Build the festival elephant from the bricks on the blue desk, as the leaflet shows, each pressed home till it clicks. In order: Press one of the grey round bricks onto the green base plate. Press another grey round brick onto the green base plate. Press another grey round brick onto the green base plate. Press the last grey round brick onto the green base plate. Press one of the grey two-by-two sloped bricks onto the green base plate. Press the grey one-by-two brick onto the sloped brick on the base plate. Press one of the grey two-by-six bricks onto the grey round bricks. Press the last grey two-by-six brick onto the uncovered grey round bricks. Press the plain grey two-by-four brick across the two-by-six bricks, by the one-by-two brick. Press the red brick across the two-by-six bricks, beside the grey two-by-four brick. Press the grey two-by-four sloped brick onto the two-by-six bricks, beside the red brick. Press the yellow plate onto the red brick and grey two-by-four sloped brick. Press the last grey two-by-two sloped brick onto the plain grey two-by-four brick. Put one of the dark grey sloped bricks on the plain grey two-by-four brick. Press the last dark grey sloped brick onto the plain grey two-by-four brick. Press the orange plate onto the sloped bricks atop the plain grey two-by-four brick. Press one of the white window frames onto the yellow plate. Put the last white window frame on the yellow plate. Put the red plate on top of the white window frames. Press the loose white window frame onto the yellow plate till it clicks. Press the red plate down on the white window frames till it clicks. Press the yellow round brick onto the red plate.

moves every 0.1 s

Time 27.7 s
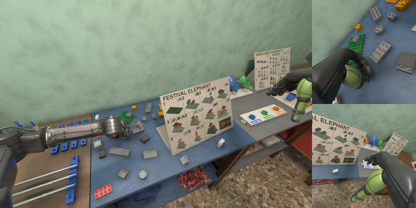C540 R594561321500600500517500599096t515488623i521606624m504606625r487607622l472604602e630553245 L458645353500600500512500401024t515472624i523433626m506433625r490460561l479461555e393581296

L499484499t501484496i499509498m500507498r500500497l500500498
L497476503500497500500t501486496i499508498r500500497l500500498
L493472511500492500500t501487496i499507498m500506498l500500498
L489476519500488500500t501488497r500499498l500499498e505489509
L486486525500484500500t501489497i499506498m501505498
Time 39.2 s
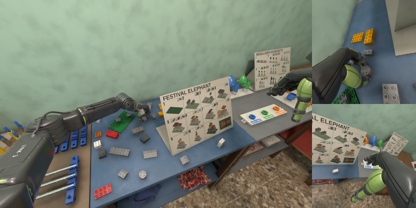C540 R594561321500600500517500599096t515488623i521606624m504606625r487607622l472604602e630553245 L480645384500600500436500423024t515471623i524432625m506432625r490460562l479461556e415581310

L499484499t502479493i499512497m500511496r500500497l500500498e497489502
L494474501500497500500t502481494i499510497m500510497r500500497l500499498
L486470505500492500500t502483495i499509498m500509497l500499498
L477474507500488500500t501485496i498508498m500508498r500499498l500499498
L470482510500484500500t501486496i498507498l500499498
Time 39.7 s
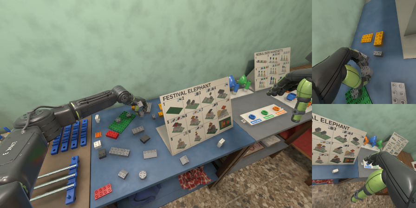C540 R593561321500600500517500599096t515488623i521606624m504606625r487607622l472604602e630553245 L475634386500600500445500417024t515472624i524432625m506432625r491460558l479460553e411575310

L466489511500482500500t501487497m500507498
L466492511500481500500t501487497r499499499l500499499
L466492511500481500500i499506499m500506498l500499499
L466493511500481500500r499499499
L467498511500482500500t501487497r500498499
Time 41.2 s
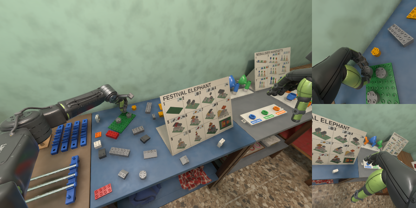C540 R594561321500600500517500599096t515488623i521606624m504606625r487607622l472604602e630553245 L448636395500600500494500400024t516472624i524432625m506432625r490457556l478458551e406575307

L499500496
L499503497
L500505499
L500507499t501486496i499507498m500507498
L501507499
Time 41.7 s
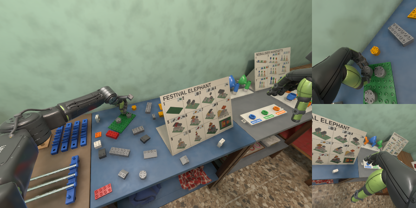C540 R594561321500600500517500599096t515488623i521606624m504606625r487607622l472604602e630553245 L448639395502600500496500400025t516472624i524433625m506432625r490457556l478458551e405576307

L501506498
L501504498
L500503499
L499503499
L499503499
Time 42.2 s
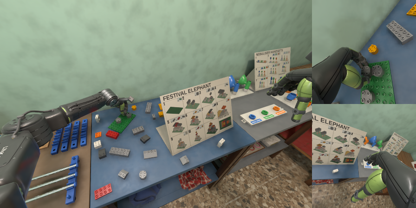C540 R594561321500600500517500599096t515488623i521606624m504606625r487607622l472604602e630553245 L448642394502600499496500400025t516472624i524433625m507432625r490457556l478458551e406577307

L499502499
L500502499
L500503499
L500505499
L499507499
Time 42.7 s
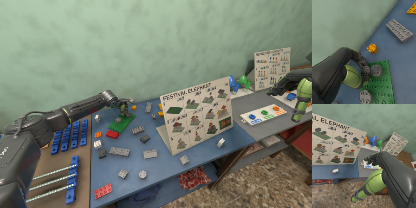C540 R594561321500600500517500599096t515488623i521606624m504606625r487607622l472604602e630553245 L448643395502600500496500400024t515472624i524433625m507432625r490457556l478458551e406578307

L499508499
L499509499t502483495
L499509499
L499509498t502482495i498507499m499507498
Lt502481495
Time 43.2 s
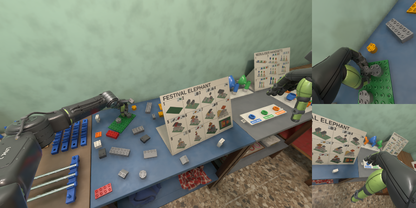C540 R594561321500600500517500599096t515488623i521606624m504606625r487607622l472604602e630553246 L448644395502600500496500400024t515472624i524433625m506433624r490457556l478458551e407579308

L499506498i498508498
L499502498i499508498
L499500499
Lt503483495
hold
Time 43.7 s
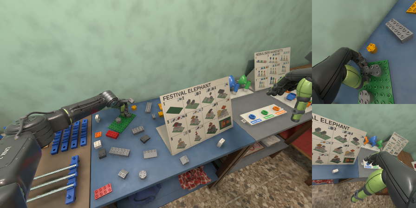C540 R594561321500600500517500599096t515488623i521606624m504606625r487607622l472604602e630553246 L449644395502600500496500400024t515472624i524433625m505433625r490457556l478458551e407579307

Lt503484496i499507498m500506498
L499501498t502485496
Lt501492498i499503499m500503499
Lt500501500i500501500m500501500
Lt500502500i500498500m500498500
Lt500504500i500496500m500496500
Lt500506500i500494500m500494500r500501502l500501501
Lt500506500i500495500r500503503l501503503
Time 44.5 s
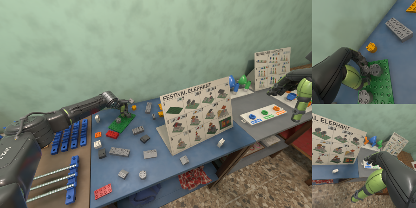C540 R594561321500600500517500599096t515488623i521606624m504606625r487607622l472604602e630553245 L448645394502600499496500400033t515477624i524428625m506428625r490457556l478458551e406579307

Lm501498500r500502506l501502505
Lr500501504
L500495499l500500502
L500489499r500500502l500500503
L499484499
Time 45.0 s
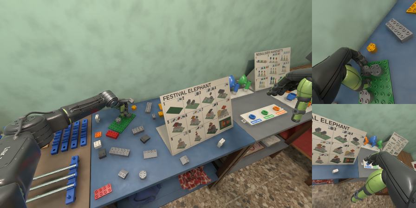C540 R594561321500600500517500599096t515488623i521606624m504606625r487607622l472604602e630553245 L449643394502600499496500400040t515480624i524425625m506426625r490459562l478461556e406578307

L499482500r500500502l500500503
L500485499r500500502
L500492499r500500502
Lr500500502
hold
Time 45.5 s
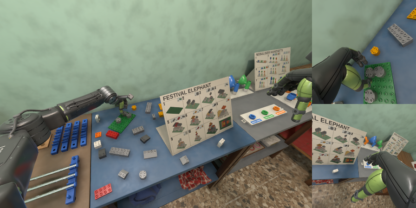C540 R594561321500600500517500599096t515488623i521606624m504606625r487607622l472604602e630553245 L448637394502600500496500400040t515480624i524425625m506426625r490460565l478461559e405576307

hold
L500499499
hold
L501499499
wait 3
L503496492500503500500t500504500i500497500m500496500e495496497
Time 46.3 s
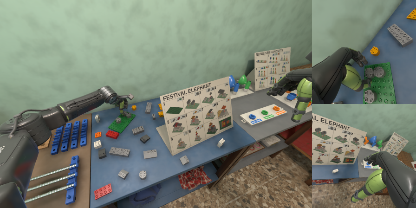C540 R594561321500600500517500599096t515488623i521606624m504606625r487607622l472604602e630553245 L449637394502600499496500400040t515481624i524425625m506426625r490460566l478461559e405576307

L506492484500507500500e489493494
L508489476500511500500
L511488469500514500500
L513486465500517500500
L514486463500518500500
